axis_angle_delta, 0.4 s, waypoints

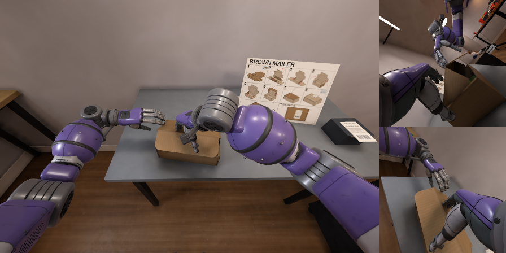R 419 11 990, -1 -1 -100, 83 55 -1, 96, tips 15 -9 124, 21 104 125, 4 104 126, -13 104 122. L 518 148 944, 26 -68 -69, 17 73 -66, 84, tips 15 3 125, 21 -95 126, 4 -96 125, -13 -97 122. Base. Head 0 49. Camera 137 0 1372, 66 0 -75, 0 -100 0

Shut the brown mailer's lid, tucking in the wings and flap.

right position: -0.1 0.0 0.0; rotation: -0.11 0.79 0.61 0.1; thumb: 0.0 0.0 0.0; index: 0.1 -0.3 0.1; middle: 0.0 0.0 0.0; ring: 0.0 0.0 0.0
left position: 6.8 -1.4 -3.2; rotation: 0.88 0.47 0.05 15.7; thumb: 0.0 0.0 0.0; index: 0.0 -0.1 0.0; middle: 0.0 0.0 0.0; ring: 0.0 0.0 0.0
base: 0.0 0.0 0.0
